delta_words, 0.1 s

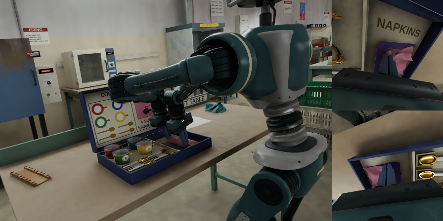R 46 392 990, 18 98 13, -74 22 -63, 2. L -28 389 1073, 19 98 10, 74 -21 64, 2. Base. Camera 449, -2 24 97, 100 10 0

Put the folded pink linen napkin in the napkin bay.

R left 9 down 8 near 8 tipaway 1 tipright 1 close 2 L left 9 down 9 near 8 tipaway 1 tipright 1 close 1
